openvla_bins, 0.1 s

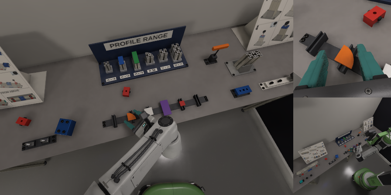R -67 93 605, -64 -27 72, 62 -73 28, 53. Base. Camera 654, 0 -36 -93

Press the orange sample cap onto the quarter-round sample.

127 128 131 127 128 128 68 128 128 128
